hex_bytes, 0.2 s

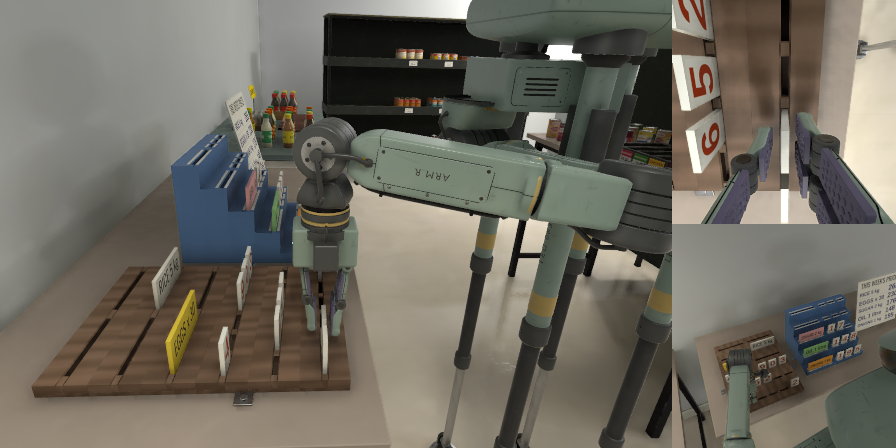R -8 360 514, 0 100 0, 100 0 6, 20. Base. Camera 400, 1 38 92, 100 -3 0

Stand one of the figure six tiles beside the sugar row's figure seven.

7F98067FE800800800FFF800800800
